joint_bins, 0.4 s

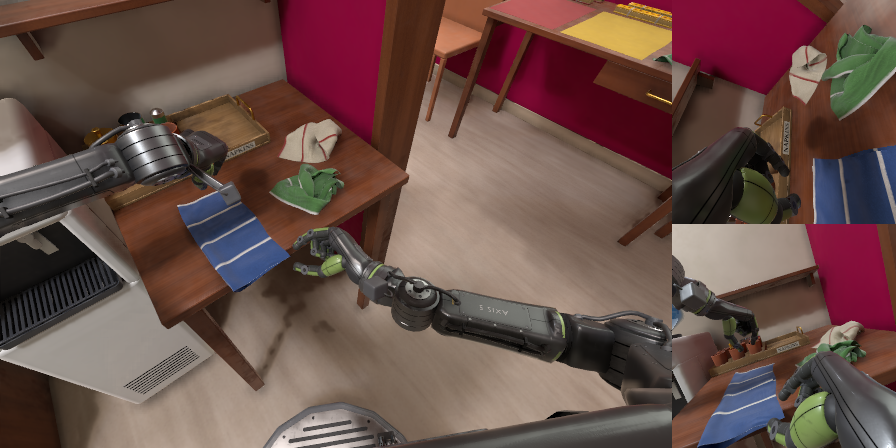R joints 24 42 -67 117 -39 -25 138, 416 12 38, 21 87 -44, 94 -6 34, 12, tips 15 28 124, 15 65 125, 6 43 74, -10 40 66, -21 39 59. L joints 80 43 -88 104 37 -64 35, 584 175 98, 29 32 -90, -86 50 -10, 12, tips 15 -28 124, 15 -66 125, 7 -44 74, -10 -40 66, -21 -39 60. Torso joints 373. Base. Head -8 52. Camera 97 -10 535, 61 -9 -79, -14 -99 0

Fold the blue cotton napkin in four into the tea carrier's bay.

104 124 152 123 68 153 124 33 128 127 128 128 128 128 128 128 128 128 128 128 128 128 128 110 151 141 168 87 119 185 36 128 129 128 129 127 128 128 128 128 128 128 128 128 128 128 128 128 128 128 128 128
